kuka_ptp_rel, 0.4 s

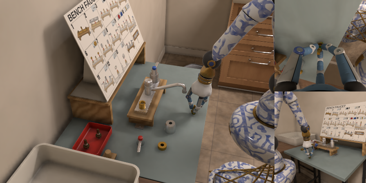R joints 31 11 24 141 -1 20 -160, 382 -27 34, 16 5 -99, -88 45 -12, 10, tips 0 -14 147, 10 6 148, -12 7 147. Torso joints 462. Base. Camera 463 954 871, 14 -78 -61, -99 -17 -2

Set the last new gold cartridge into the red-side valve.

PTP_REL {A1 -0.73, A2 -4.15, A3 -0.50, A4 -1.64, A5 2.36, A6 6.06, A7 5.42}
GRIP(0.0)
SET_thumb({thumb_x 0.0, thumb_y 10.2, thumb_z -5.4})
SET_index({index_x -12.3, index_y -6.9, index_z -9.1})
SET_middle({middle_x 9.1, middle_y -4.8, middle_z -8.1})
